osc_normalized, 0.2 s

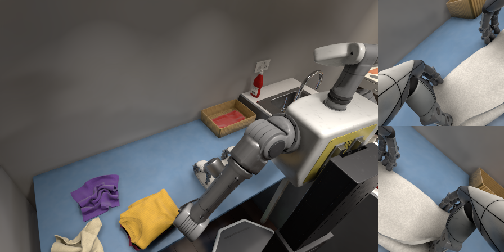R 400 55 27, -3 -1 -100, 98 19 -3, 84, tips 10 1 134, 25 101 136, 7 101 136, -12 101 131. L 370 246 27, -3 0 -100, -100 -7 3, 75, tips 11 -5 134, 25 -94 135, 6 -98 135, -12 -94 132. Base. Camera -290 688 1081, 68 -33 -66, -40 -92 5

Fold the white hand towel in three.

[-0.024, -0.006, 0.002, 0.000, 0.000, 0.000, -0.73, -0.001, -0.006, 0.001, 0.000, 0.017, 0.001, 0.000, 0.006, 0.000, 0.000, 0.014, 0.000, -0.018, -0.002, -0.004, 0.000, 0.000, 0.000, -0.59, -0.007, 0.018, 0.000, 0.000, -0.019, 0.000, -0.002, -0.020, 0.001, 0.000, -0.019, 0.000, 0.000, 0.000, 0.000]
